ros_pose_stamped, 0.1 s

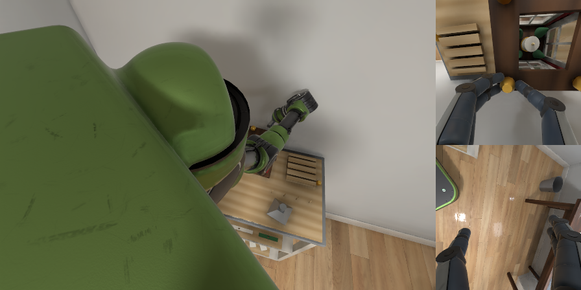R 340 -316 110, 40 -15 -90, 85 -31 43, 126, tips 0 -75 146, 12 74 147, -12 74 147. L 575 538 211, 4 -4 -100, -65 76 -5, 20, tips 0 20 146, 12 -16 147, -12 -19 147. Base. Head 68 55. Camera 61 68 998, 22 54 -82, 93 -38 0
right_pose: {position: {x: 0.3397, y: -0.3165, z: 0.1104}, orientation: {x: 0.800, y: 0.559, z: 0.125, w: 0.179}}
right_gripper: {position: 0.1261}
right_thumb: {thumb_x: 0.0000, thumb_y: -0.0749, thumb_z: 0.1456}
right_index: {index_x: 0.0115, index_y: 0.0737, index_z: 0.1467}
right_middle: {middle_x: -0.0115, middle_y: 0.0737, middle_z: 0.1467}
left_pose: {position: {x: 0.5749, y: 0.5378, z: 0.2114}, orientation: {x: -0.348, y: 0.937, z: -0.024, w: 0.012}}
left_gripper: {position: 0.0196}
left_thumb: {thumb_x: 0.0000, thumb_y: 0.0195, thumb_z: 0.1457}
left_index: {index_x: 0.0115, index_y: -0.0155, index_z: 0.1470}
left_middle: {middle_x: -0.0115, middle_y: -0.0188, middle_z: 0.1472}
base: {forward: 0.0000, left: 0.0000, turn_left: 0.000}
head: {pan: 1.181, tilt: 0.952}

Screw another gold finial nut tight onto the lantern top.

right_pose: {position: {x: 0.3395, y: -0.3165, z: 0.1105}, orientation: {x: 0.800, y: 0.559, z: 0.125, w: 0.179}}
right_index: {index_x: 0.0115, index_y: 0.0736, index_z: 0.1468}
right_middle: {middle_x: -0.0115, middle_y: 0.0736, middle_z: 0.1468}
left_pose: {position: {x: 0.5738, y: 0.5377, z: 0.2117}, orientation: {x: -0.452, y: 0.892, z: -0.016, w: 0.007}}
left_gripper: {position: 0.0177}
left_thumb: {thumb_x: 0.0000, thumb_y: 0.0174, thumb_z: 0.1441}
left_index: {index_x: 0.0115, index_y: -0.0144, index_z: 0.1463}
left_middle: {middle_x: -0.0115, middle_y: -0.0154, middle_z: 0.1456}
base: {forward: -0.0001, left: 0.0001, turn_left: 0.000}
